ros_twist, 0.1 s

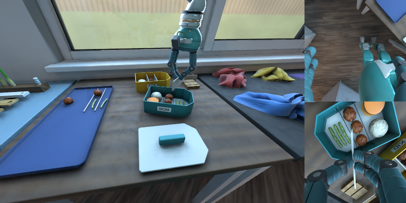R 356 -401 122, 6 0 -100, 99 16 6, 0, tips 0 -11 146, 12 4 146, -12 4 146. L 298 239 424, 0 0 -100, 0 -100 0, 126, tips 0 75 145, 12 -74 147, -12 -74 147. Base. Head -46 36. Camera 169 -63 266, 57 -58 -58, -72 -70 0

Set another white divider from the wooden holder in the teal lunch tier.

right_twist: {linear: {x: -0.045, y: 0.110, z: -0.038}, angular: {x: 0.02, y: 0.04, z: 0.44}}
right_gripper: {position: 0.000}
right_thumb: {thumb_x: 0.000, thumb_y: 0.000, thumb_z: 0.000}
right_index: {index_x: 0.000, index_y: 0.000, index_z: 0.000}
right_middle: {middle_x: 0.000, middle_y: 0.000, middle_z: 0.000}
left_twist: {linear: {x: 0.000, y: 0.000, z: 0.000}, angular: {x: 0.00, y: 0.00, z: 0.00}}
left_gripper: {position: 0.126}
left_thumb: {thumb_x: 0.000, thumb_y: 0.000, thumb_z: 0.000}
left_index: {index_x: 0.000, index_y: 0.000, index_z: 0.000}
left_middle: {middle_x: 0.000, middle_y: 0.000, middle_z: 0.000}
cmd_vel: {linear: {x: 0.000, y: 0.000}, angular: {z: 0.00}}
head: {pan: 0.00, tilt: 0.00}
